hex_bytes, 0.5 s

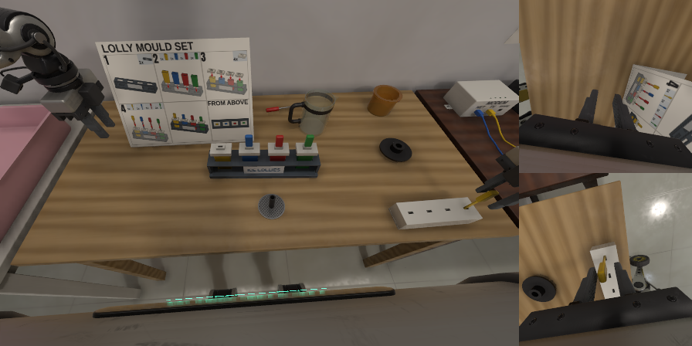R 538 422 208, 0 100 -1, 8 -1 -100, 32. L -384 358 367, 0 100 0, -1 0 100, 28. Base. Head -4 57. Camera 529, 0 84 55, 100 0 0

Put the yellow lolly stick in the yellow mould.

7FE80483081A803800FF8800800800800800800BF1800800800800800
